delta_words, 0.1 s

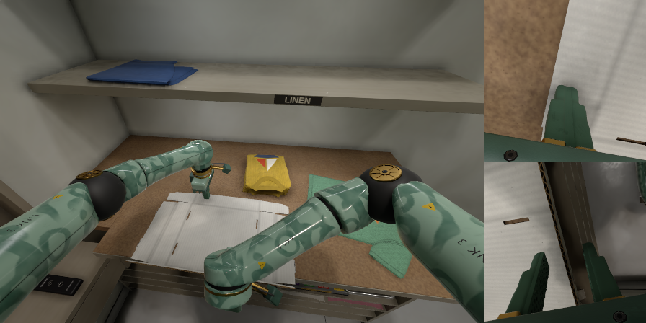R -12 542 176, 5 96 29, -14 29 -95, 36. L -137 568 470, 0 100 0, -14 0 -99, 0. Base. Head 6 40. Camera 582, 0 64 76, 100 0 0

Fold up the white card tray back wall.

R right 0 tipaway 0 close 5 L down 6 near 1 tipaway 0 B500500500
